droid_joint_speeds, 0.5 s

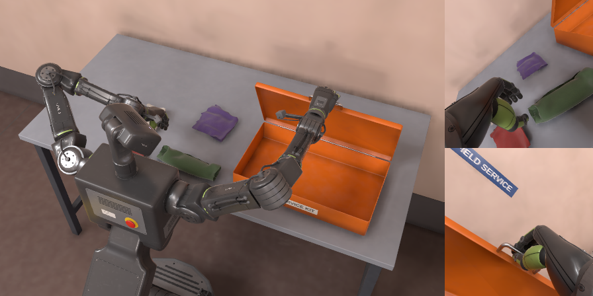R joints 8 132 -14 102 136 4 -5, 535 -461 394, 71 1 -70, 70 -2 71, 0, tips 16 43 123, 24 51 125, 4 48 123, -13 51 121, -27 57 109. L joints 126 45 -112 139 71 -69 94, 379 106 161, 0 -6 -100, -99 11 0, 36, tips 15 -22 124, 21 -73 126, 4 -72 125, -13 -73 121, -27 -75 109. Torso joints 334. Base. Camera -754 -702 1562, 61 29 -74, 41 -91 -2

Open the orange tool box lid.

[-0.08, 0.01, 0.06, -0.05, 0.00, 0.01, 0.02, 1.00, 0.003, 0.001, 0.002, 0.001, 0.000, -0.002, 0.000, 0.000, 0.000, 0.000, -0.004, 0.000, 0.000, 0.000, 0.000, 0.00, 0.00, 0.00, 0.01, 0.00, 0.00, 0.00, 0.63, 0.000, 0.000, 0.000, 0.000, 0.000, 0.000, 0.000, 0.000, 0.000, 0.000, 0.000, 0.000, 0.000, 0.000, 0.000, 0.000, 0.000, 0.000, 0.000]
